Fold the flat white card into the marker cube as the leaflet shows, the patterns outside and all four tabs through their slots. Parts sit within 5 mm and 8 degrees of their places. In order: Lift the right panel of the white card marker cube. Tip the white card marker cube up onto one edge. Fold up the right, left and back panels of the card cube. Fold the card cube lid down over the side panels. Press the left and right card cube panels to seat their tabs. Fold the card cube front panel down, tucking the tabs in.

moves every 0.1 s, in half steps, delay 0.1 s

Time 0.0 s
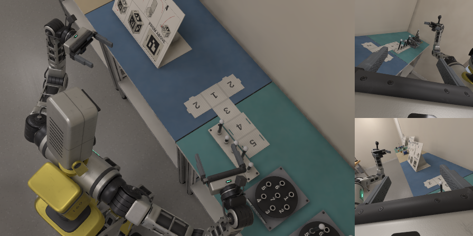C565 R527775350470507595596504529110e517837286 L428782445586507449451484414110e364846456

hold
R500496500 L500496500
R500484500e500484500 L500484500e500484500
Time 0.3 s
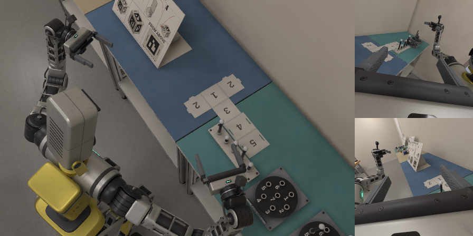C565 R527775350470507595596504529110e517837286 L428781445586507449451484414110e364846456

R500468500e500468500 L500468500e500468500
R500454500e499454498 L500454500e501454502
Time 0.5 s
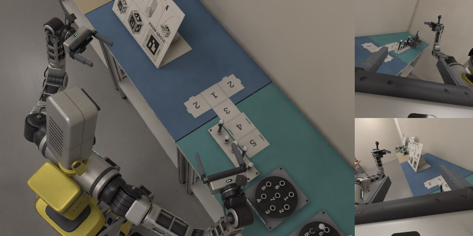C565 R527771350470507595596504529110e517834286 L428778445586507449451484414110e364842456

R500448500e501448496 L500448500e501450504
R500452500e501454497 L500454500e501454502
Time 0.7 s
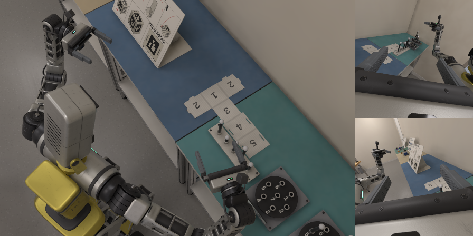C565 R527766350470507595596504529110e517828285 L428772445586507449451484414110e365837456

R500460500e500460500 L500460500e500460500
R500462500e500460500 L500460500e500460500
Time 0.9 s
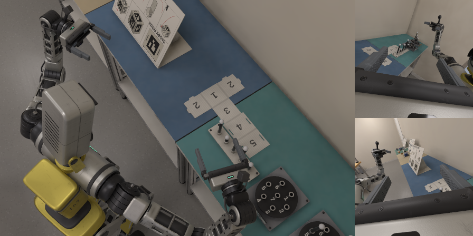C565 R527761350470507595596504529110e517823285 L428768445586507449451484414110e365833457

R500460500e500462500 L500460500e500460500
R500460500e501462502 L500462500e500462500
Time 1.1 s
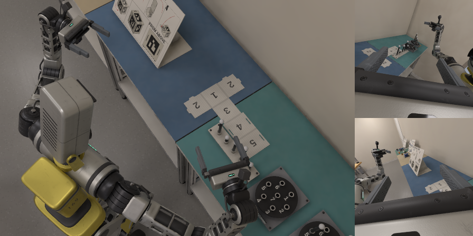C565 R527757350470507595596504529110e517819285 L428764444586507449451484414110e365828457

R500462500e500462500 L500462500e500462500
R500464500e500464500 L500462500e500462500
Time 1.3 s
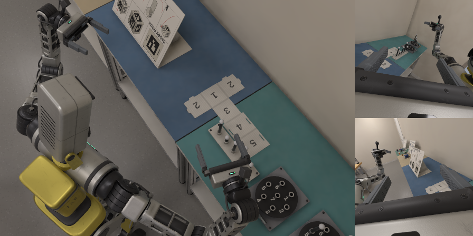C565 R527753350470507595596504529110e517815285 L428760445586507449451484414110e365824457

R500472500e499472503 L500470500e499470496
R500484500e498486507 L500484500e496484495
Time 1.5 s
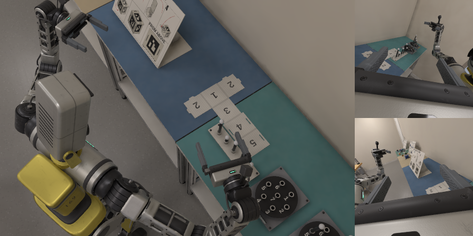C565 R527749350471507595596504529110e517812285 L428756445586507449451484414110e365821456

R500496500
hold
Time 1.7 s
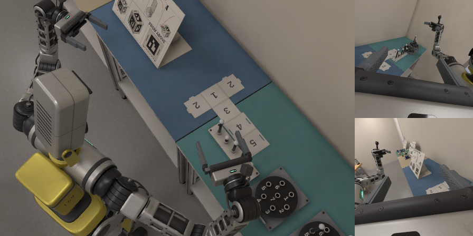C565 R527749350470507595596504529110e517811286 L428756445586507449451484414110e364820456

L500500500
hold
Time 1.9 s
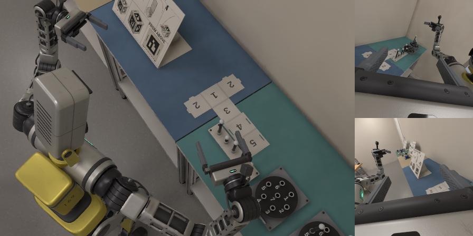C565 R527749350470507595596504529110e517811286 L428756445586507449451484414110e364820456

R501500502
R496514514498504501500 L508502504504500499500
R494534532494508502500 L516506509508498497500
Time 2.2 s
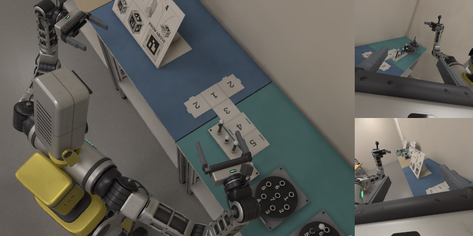C565 R527749350471507595596504529110e517812286 L428756445586507449451484414110e364820456

R491554552491512503500 L526512512510498499500
R489568565489514504500 L531516517512496498500
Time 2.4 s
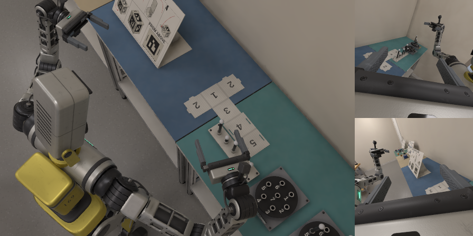C565 R526754355474509596597506525110e516816287 L430757446586508450451488414110e365820456

R487576570489516504500 L536518517516496497500
R487578570488518502500 L536518519518496496500
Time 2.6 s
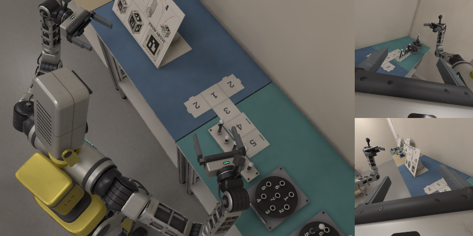C565 R525761362479513597598508520110e514821288 L434758447587510452452492412110e367820456

R487576570486518503500 L536518519518496496500
R487576570487518505500 L536520519516494497500
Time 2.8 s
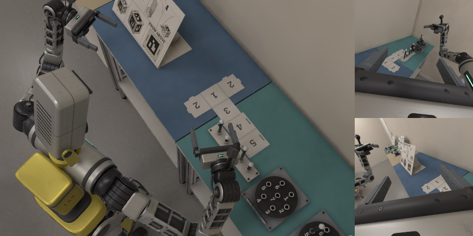C565 R523770370486517597599510513110e512825288 L438760449588512453453499412110e369820456

R487578570487518505500 L538522516518494496500
R486578569485520505500 L538524516518496496496
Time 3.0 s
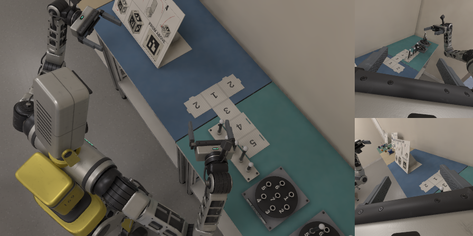C565 R522778377492522597599512505110e511827288 L442763451589513456455505411110e370821455

R486578569484520503500 L538524518520496495500
R488578568484522503500 L538526518520494495492
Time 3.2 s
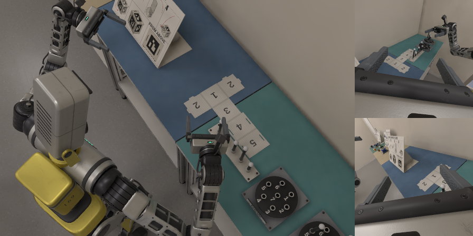C565 R520786385499527596599514497110e510826286 L446765453590515458456512411106e371821455

R488578568483524506500 L540526518521494495500
R487578566483524506500e526466519 L540528518521494495490
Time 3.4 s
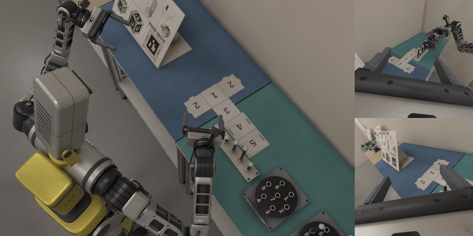C565 R519795392506533594598515489110e512822286 L450768455591516461458520411098e373822455

R489580565482524504500e528492549 L542532517521494495500e518514490
R489580565480526505500e523524583 L541534515523494494489e518516490
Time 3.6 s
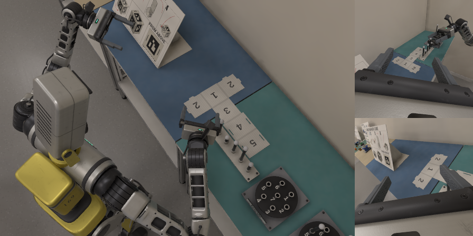C565 R518803399513539591597516479110e515821290 L455771457592517464461528412088e374824454

R490580563479528507500 L543536514525494493500e515518488
R490578561479530507500 L541538515528492494489
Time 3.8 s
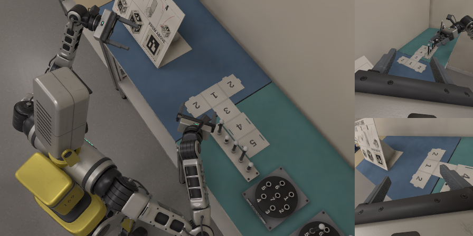C565 R516812406521546586594516469110e517826301 L459775458593518468463536414077e376825452

R490574555479530505500 L541540513528492494500
R489566548479530505500 L540540511527494493489
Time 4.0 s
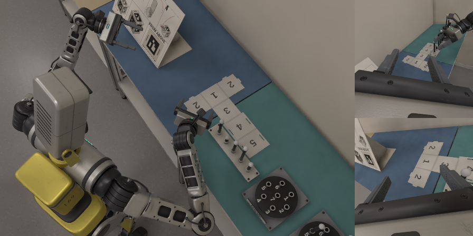C565 R515820413528553580589516458110e516831313 L464779460594519472466546418066e377827451

R489560542479530505500 L539542509527494493500
R489556536479530505500 L537542508528492494490
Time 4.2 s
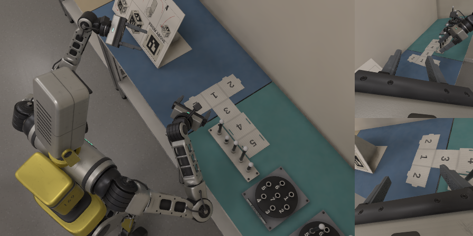C565 R514827417536560572584514447110e514834323 L468783461595519476469555422055e378830450

R491552529477528506500e485504577 L534544505526492495500
R491546522477528506500e494490568 L531544504525494493495
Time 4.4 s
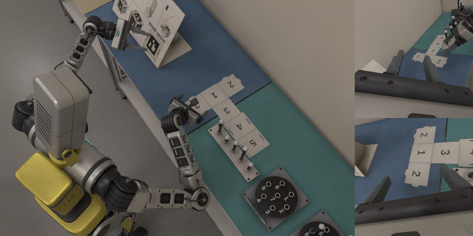C565 R513833421542566563577511437110e512835332 L472788462596519481473563427045e378832448

R493540515479528507500e498480560 L531546504527494493500
R493534511479528507500e497478556 L530546502528494494500
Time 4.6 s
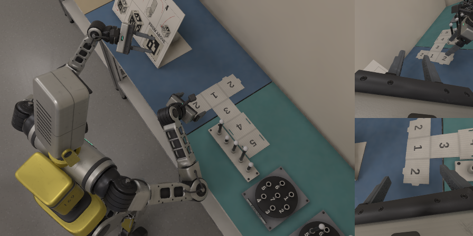C565 R512838423546572552570507429110e512833338 L475793462597518485476570433040e378835446

R496526506482524504500e497480546 L523538500521494495500
R496516501486518503500e497484533 L515530499516494497500
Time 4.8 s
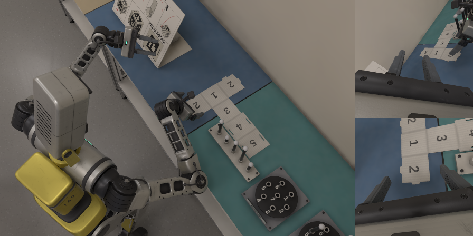C565 R512841424549576542562503422110e511831343 L479798462598518489479577440040e378838444

R499508498492510503500e498490518 L508518499510496499500
Re498496507 L504504499504500499500
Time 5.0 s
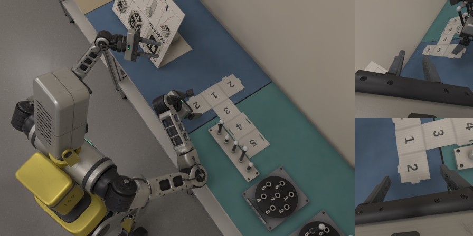C565 R511843424551578536557500418110e511829345 L480800462598517491481580444040e377839443

R500502500
R498500501500500500500
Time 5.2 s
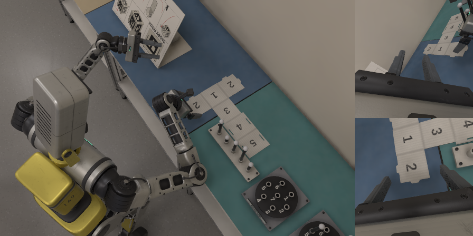C565 R511843424551579535557500418110e511830345 L480801462598517491481581444040e378839443

hold
R500500500500500500495
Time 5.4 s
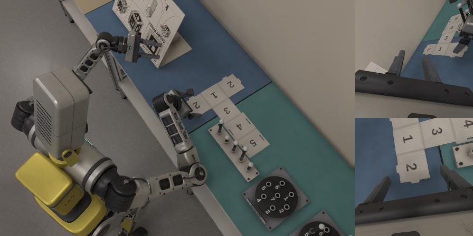C565 R511843424551579535557500418110e511830346 L480801462598517491481581444040e378839443

R503510503e505494496
R505524509500502500494e511486496
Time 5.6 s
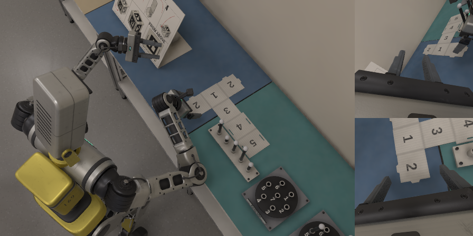C565 R511843424551579535557500418105e511829345 L480801462598517491481581444040e378839443

R506532511e511484496
R506534511e511486494
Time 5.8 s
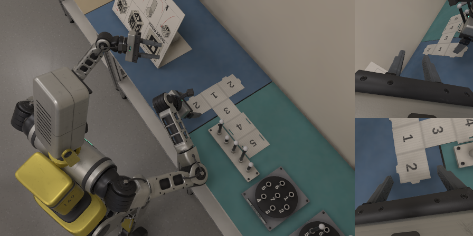C565 R512846425551579534556500417099e513827345 L480801462598517491481581444040e378839443

R505532509e511486494
R506532504e511486494 L500502500
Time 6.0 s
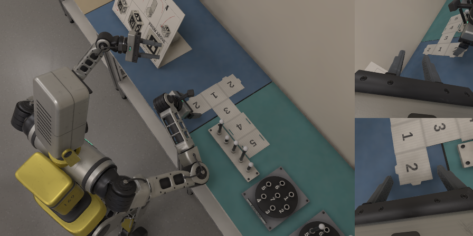C565 R512850426551579534556500417099e514826345 L480801462598517491481581444040e378839443

R503524503e509486497
R503516501e508488497
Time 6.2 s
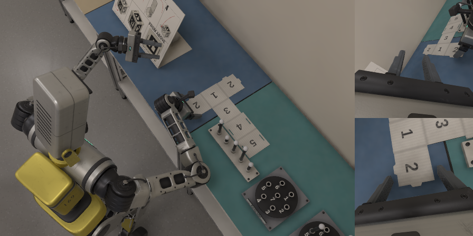C565 R513853427551579534556500417099e515824344 L480801462598517491481581444040e378839443

R500510500e504494499
hold
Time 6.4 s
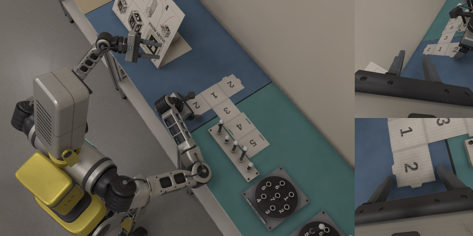C565 R513855427551579534556500417099e515824344 L480801462598517491481581444040e378839443

hold
R500502500500500500495
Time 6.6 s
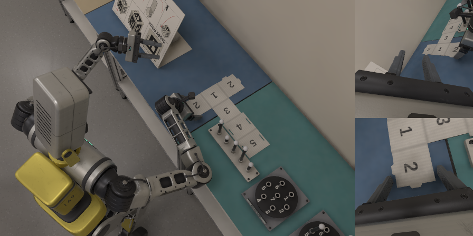C565 R513855427551579534556500417099e515824344 L480801462598517491481581444040e378839443

hold
R500502500500500500495
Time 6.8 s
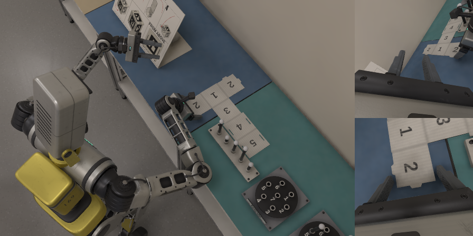C565 R513855427551578535556500417094e515824344 L480801462598517491481581444040e378839443

hold
R500502500500500500495
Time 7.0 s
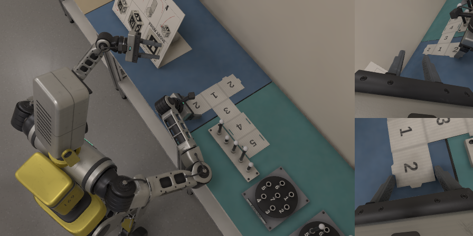C565 R513855427551578535556500417089e515824344 L480801462598517491481581444040e378839443

hold
R500502500498500501495
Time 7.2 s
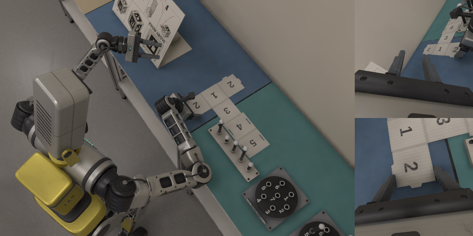C565 R513855427552578535556500417086e515824344 L480801462598517491481581444040e378839443

hold
R500502500500500500495
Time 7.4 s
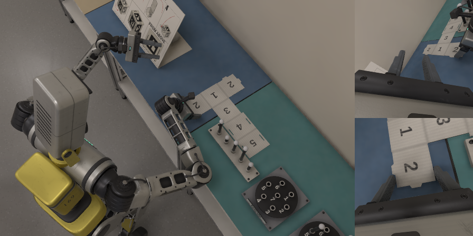C565 R513855427551579534556500417086e515824344 L480801462598517491481581444040e378839443

hold
hold
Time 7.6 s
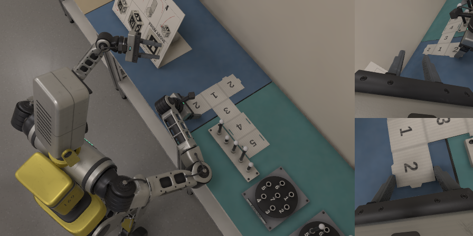C565 R513855427551578535556500417086e515824344 L480801462598517491481581444040e378839443

hold
R500490500496500506500e506482506 L503506501
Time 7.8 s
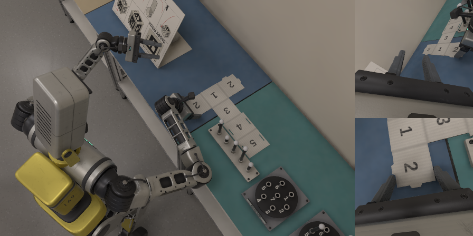C565 R513855427552578535556500417086e515824344 L480801462598517491481581444040e378839443

R500474500493500511500e514462510 L504514501
R503456497489496517500 L508524499
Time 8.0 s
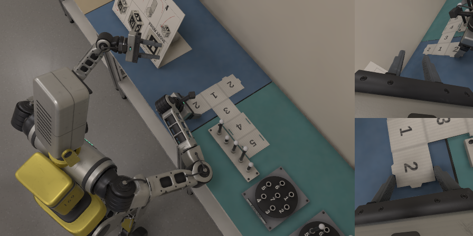C565 R513852427548581533556500417086e517820345 L481802462598517491481581444040e378840443

R503444490486490520500 L510530499
R504436488483482523500 L513536500
